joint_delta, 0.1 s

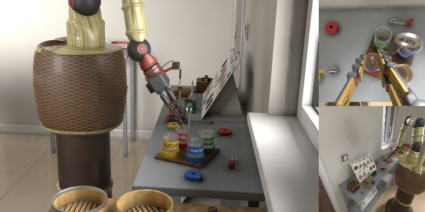R joints 52 15 55 94 105 26 27, 449 -349 123, 55 -1 -84, -2 -100 0, 28. Torso joints 424. Camera 472 -1832 603, -7 96 -29, 100 7 1

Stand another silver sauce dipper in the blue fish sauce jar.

R500485477527478497525500
